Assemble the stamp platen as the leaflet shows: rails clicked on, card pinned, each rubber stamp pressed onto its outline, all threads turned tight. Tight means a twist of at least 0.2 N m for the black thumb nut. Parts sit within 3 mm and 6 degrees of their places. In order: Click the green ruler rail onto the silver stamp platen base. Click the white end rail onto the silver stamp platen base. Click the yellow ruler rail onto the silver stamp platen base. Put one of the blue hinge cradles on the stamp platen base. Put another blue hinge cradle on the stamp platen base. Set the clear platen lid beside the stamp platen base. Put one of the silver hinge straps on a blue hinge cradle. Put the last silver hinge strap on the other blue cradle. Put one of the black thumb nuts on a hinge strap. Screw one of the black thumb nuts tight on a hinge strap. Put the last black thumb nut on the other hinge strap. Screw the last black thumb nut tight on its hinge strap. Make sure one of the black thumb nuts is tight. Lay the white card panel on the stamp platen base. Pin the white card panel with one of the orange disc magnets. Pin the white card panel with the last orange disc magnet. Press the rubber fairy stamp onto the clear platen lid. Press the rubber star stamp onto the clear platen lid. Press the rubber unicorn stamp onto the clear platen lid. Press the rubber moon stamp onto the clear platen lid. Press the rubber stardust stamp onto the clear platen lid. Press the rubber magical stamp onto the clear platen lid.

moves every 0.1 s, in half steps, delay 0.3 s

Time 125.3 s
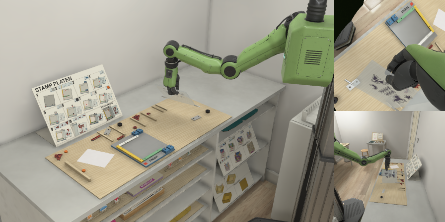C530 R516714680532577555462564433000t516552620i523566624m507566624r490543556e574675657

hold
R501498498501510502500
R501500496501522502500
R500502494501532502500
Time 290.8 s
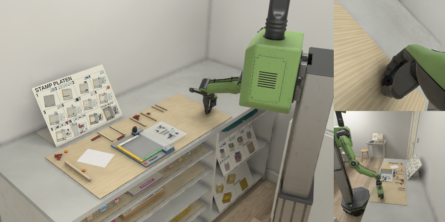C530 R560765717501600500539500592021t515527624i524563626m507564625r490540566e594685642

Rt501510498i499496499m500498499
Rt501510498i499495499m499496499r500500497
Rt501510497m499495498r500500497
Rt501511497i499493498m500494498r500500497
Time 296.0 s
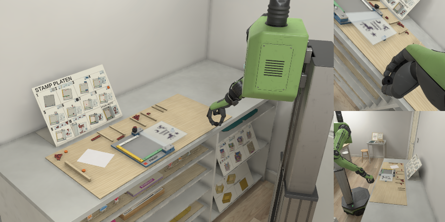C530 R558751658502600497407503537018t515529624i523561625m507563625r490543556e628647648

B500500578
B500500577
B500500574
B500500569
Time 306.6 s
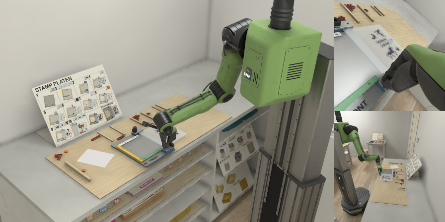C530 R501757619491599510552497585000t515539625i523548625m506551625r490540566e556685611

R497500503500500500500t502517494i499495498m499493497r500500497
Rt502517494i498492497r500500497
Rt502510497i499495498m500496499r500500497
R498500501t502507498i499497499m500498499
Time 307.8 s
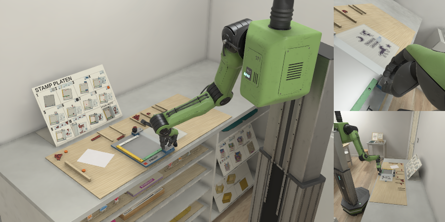C530 R501757619492599508548497587025t515527625i525566626m506568626r490540565e559684614

R500500500485396492500
R502498499487396504500
R502500501484398511500
R502500501483400515500
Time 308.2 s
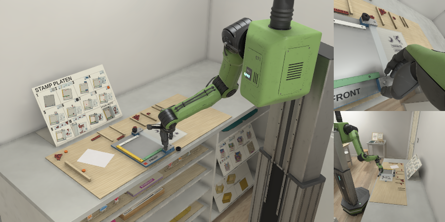C530 R501757619509599496476506597029t515525625i524569625m506569626r490540566e567676625

R502500501485398514500
R502500499494398514500
R499500498506398515500
R501500498519398517500
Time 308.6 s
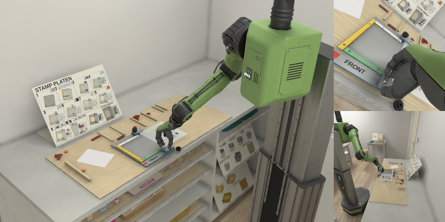C530 R501757619507599491415510552029t515525625i524569625m506569626r490540566e572661640

R505500495533398522500
R507502494538406525500
R505500496526440518500
R502500499510478507500
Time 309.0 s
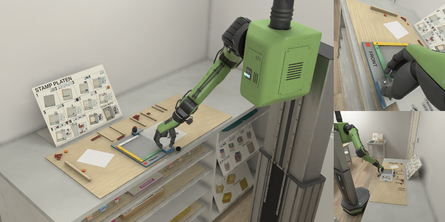C530 R501757619499600503403499478029t515525625i524569625m506569626r490540566e572656644

hold
hold
R501498502499504498500t500506500i500496501m500495500
R501498502499506496500t500507500i500496500
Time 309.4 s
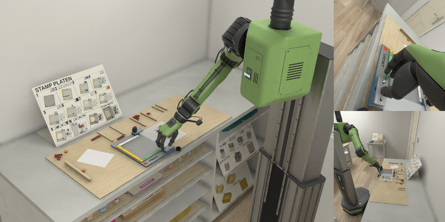C530 R501757619485598516417496444029t515525625i524569625m506569626r490540566e573656643

Rt500507500i500494500m500494500
R500500500497506497500t500506500i500493500m500494500
R500500500492516494500t500505500m500494500
R498500501487532491500t500505500i499494500m500494500
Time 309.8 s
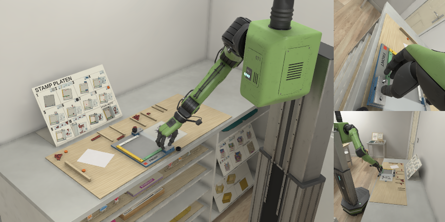C530 R502757619486598516416497446020t515530625i524566626m506564626r490540566e572655644

R495500504475560484500t500506500i499493500m500494500
R493498504466588481500t500506500i500493500m500494500
R492498502472602483500t500506499i500493499m500494499
R496500501486604485500t500506498m500496498
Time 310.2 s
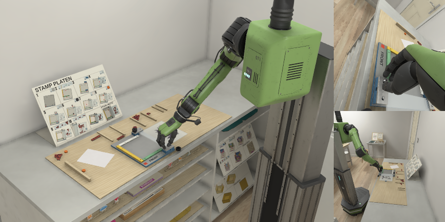C530 R502757619494599510407498463006t515536625i524558626m506557626r490540566e572656644

R498500499499602488500t501511496i499494498m500495497r500500497
R497498497507602488500
R497500497513602488500t500504499i499499499m500498500r500500497
R496500499515602487500t500503499i499499499r500500497
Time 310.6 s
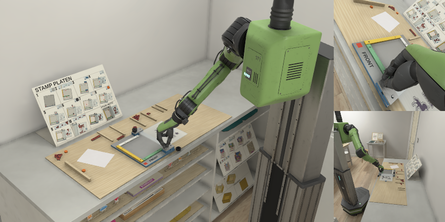C530 R501757620506599492407509536000t515542624i524551626m506551625r490540566e572661640

R496500499514602492500
R498500499513602501500r500501498
R500498500514604513500
R502498501517604524500
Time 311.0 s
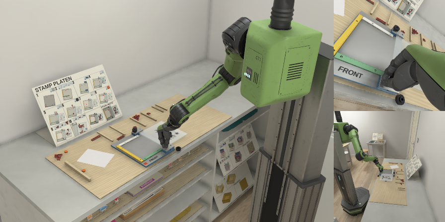C530 R501757619509599494459509591000t515543624i524552625m506551626r490540561e567676625

R504500499521604530500
R503500497525596528500t501506498i499497499m500497498r500500501
R501500498517560518500t501509497i499496499m499496498
Rt501510496i499495498m499495497r500500499
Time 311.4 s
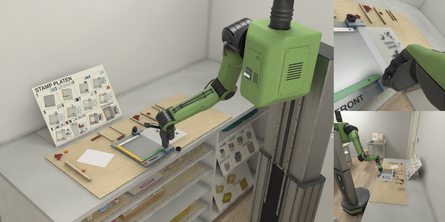C530 R501757619492599507544498590000t515542624i524552625m506551626r490541560e559684614

Rt501511496
R498500501500500500500t501511496i498494498m500494497r500501498
R498500501t501512496i498494498m500494497r500501498
R498496501t501509496i499495498m500495497
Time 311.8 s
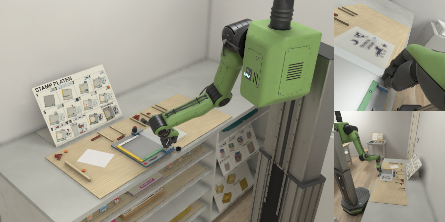C530 R501757619487598517566495575000t515544624i524551625m506551625r490541560e556686610

R500476500502496501500t501502498i500501499m500501498r500499501
R506456500502490501500t500489500i502512501m500511500r500499505
R523470502498478494500t500480501i500517501m500518501r500499506
R536492502492468488500t500480501i500516500m500517501r500499506
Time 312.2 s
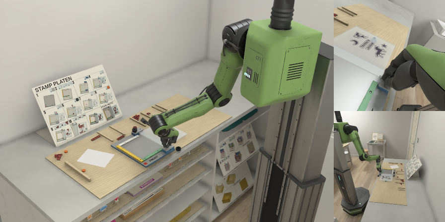C530 R501756619487598518566495575000t515544623i524551625m506551625r490542558e556685611

R543506498487462485500t500488501
R543510496487460485500m500503500
R537508498490466486500
R528504496491476490500
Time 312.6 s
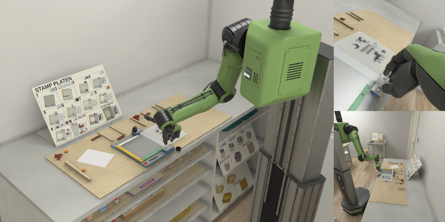C530 R506751619490599512551495586028t515526624i524568625m506569625r490540565e564682617

R516502498495486495500
hold
R499500498500500500500
hold
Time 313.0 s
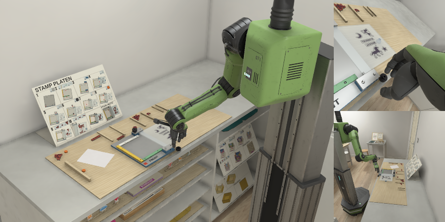C530 R514752618497600504530498595032t515523625i524570625m506571625r490540566e571679621

R500500500
hold
B500500495
B500500483
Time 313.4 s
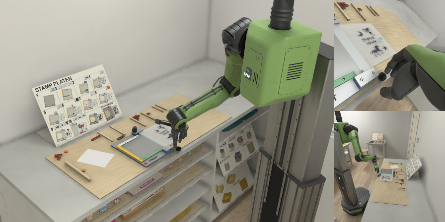C530 R514752618497600503529498596032t515523625i524570625m506571625r490540566e571680621

B500500469
R502500501 B500500465
B500500476
hold
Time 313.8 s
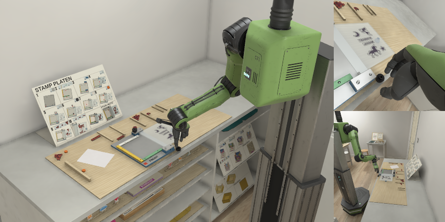C530 R517752622497600504534498594032t515523625i524570625m506571625r490540566e575680622

R497500497
hold
hold
hold
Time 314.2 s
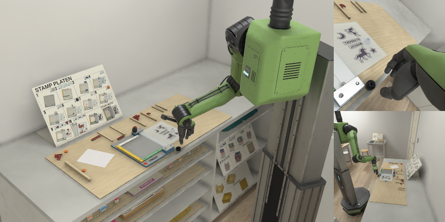C530 R521753625497600504538498593032t515523625i524570625m506571625r490540566e578679623

hold
Rt499499500i499502501
Rt499492501i498511502m499492496
Rt500479501i496523501m499481479
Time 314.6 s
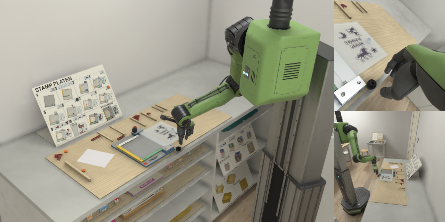C530 R521753625497600503538498593032t515523625i524570625m506571625r490540566e578680623

Rt501471499i494528498m500474460
Rt501474497i494523496m500484459
Rt500484497i495512497m501496476
Rm501498491
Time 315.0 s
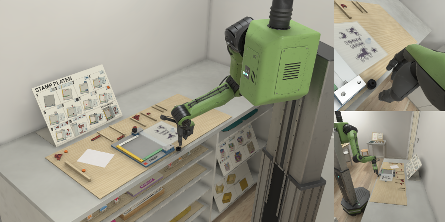C530 R521753625497600503538498593058t515499625i519598626m505546593r490540566e578680623

Ri499501500m500499495
hold
hold
R500500500498490499500t500514502i500488502
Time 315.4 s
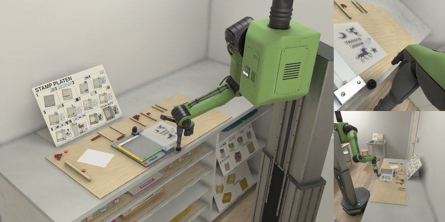C530 R521753625497600504538498593071t515488623i515606624m506543577r490540566e578680623

R498498501494478500500t500517502
R499498502491468498500t500515501i500488501
R499498502491460496500t500511500i500489500
R499496502491454496500t500511500i500489500
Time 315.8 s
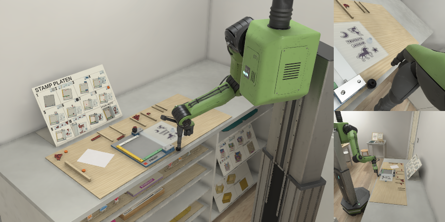C530 R521753625497600501530500595055t515499625i515596626m506543574r490540566e579678624

R497496503493452496500t500513500i500490500
R496498501492450494500t500511500i500489500
R496498501494450493500t500509500i500489500
R498496501496450493500t501509498i501488498m500500499r500500499
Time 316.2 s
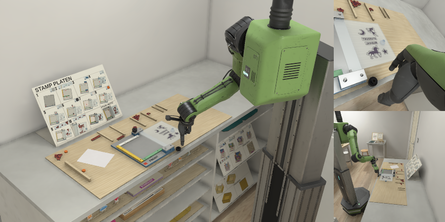C530 R521752626501600494498506600034t515514625i515582626m506543574r490540566e583673630

R498496501496450495500t500500499i500497500m501500500r499500500
R498498501496450495500t501508498i501490498
R498498499498450494500t502521494i503477493m500500498r500500498
R496496499500448494500t500503500i500495499m499500500r501500500
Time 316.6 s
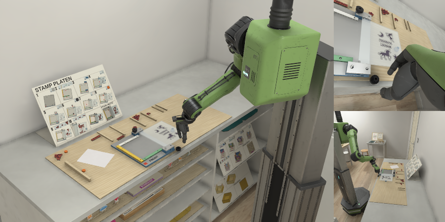C530 R520751626510599493457511590019t515523624i516571625m506543573r490540566e585666636

R496498499500448494500t499491502i498511502m500500501
R498498499501450496500m500500502
R498498499501450496500
R499498498501450496500
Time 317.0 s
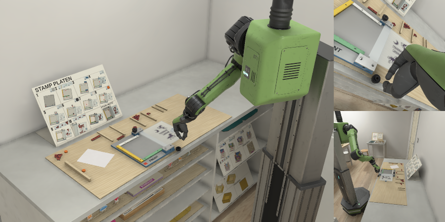C530 R520751626516599497430513570008t516530623i517563624m506543573r490540565e585660641

R499500498501450498500
R499500498503450497500
R499500498504448499500
R499500498504448499500
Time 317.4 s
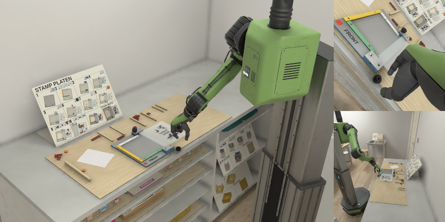C530 R519751626519598506407515535020t515522624i515571625m506543574r491540566e583654646

R500500500504450501500
R502500499504450501500
R501500498503450503500
R501502498503450503500
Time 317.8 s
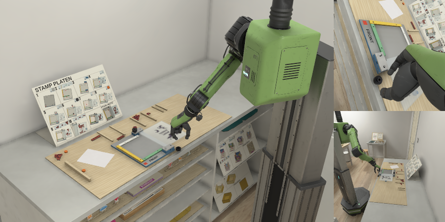C530 R519751626516598515401516502020t515522624i515571625m506543574r491540566e582650649

R502502499504450505500
R502504499504450507500
R504504499505450509500
R504504499505452511500
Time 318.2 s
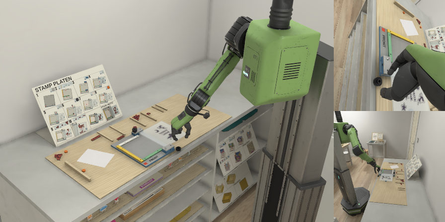C530 R519751626504597523409513461020t515522624i515571625m506543574r491540566e580646651

R504504501506452513500
R505506503505452517500
R505508503504454522500
R504510501504456524500
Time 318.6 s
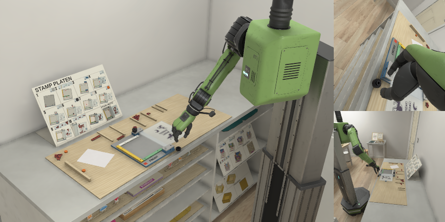C530 R519752626489596525425509434020t515522624i515571625m506543574r491540566e581645651

R505510503506458528500
R505512503507462531500
R505514503508466535500
R507516502511470539500
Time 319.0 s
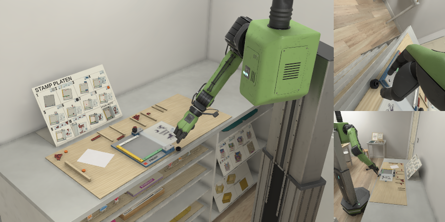C530 R519754627464591521451500413020t515522624i515571625m506543574r491540566e584648649

R507516502512474542500
R504516501514478542500
R504516501515482539500
R502514501513488534500
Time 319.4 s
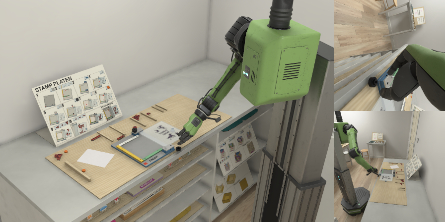C530 R519756627435574515473496404020t515522624i515571625m506543574r491540566e590656642

R502510499511492524500
R500506500506496513500
R500502500
hold
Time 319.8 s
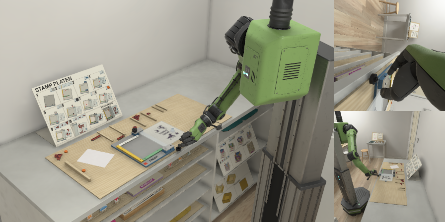C530 R519758627417554514483500401020t515522624i515571625m506543574r491540566e592665635

hold
R496508499499504496500
R492516500496510493500
R491518498496512493500
R491516498496510493500
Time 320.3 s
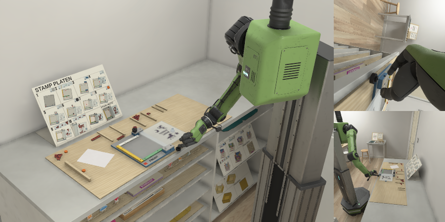C530 R519759627416553515483501401020t515522624i515571625m506543574r491540566e592666634

R493514498499508496500
R498514499502504501500
R502514499504502505500
R502514499502502506500
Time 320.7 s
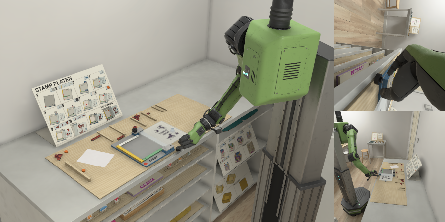C530 R517762627420558519476499403020t515522624i515571625m506543574r491540566e591669632

R500510500501502504500
R500508500502502501500
hold
hold
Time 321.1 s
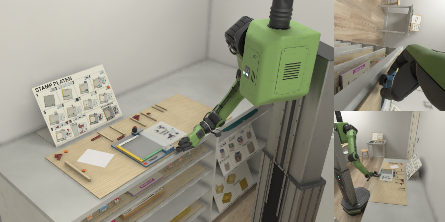C530 R517765627419554522474500404020t515522624i515571625m506543574r491540566e590672629

hold
R502500499t500505500i500497500
R502502499
hold
Rt500504500i500497500
